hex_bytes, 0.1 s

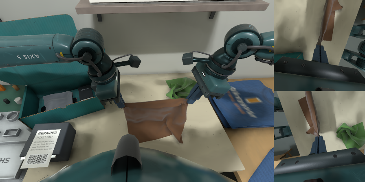R 180 347 275, -24 97 -1, -5 0 100, 2. L -53 349 261, 23 97 2, 7 0 -100, 2. Base. Head -3 48. Camera 500, 0 74 67, 100 0 0

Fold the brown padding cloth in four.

7F2846845800800800FBE7F17B6842800800800FAB800800800800800
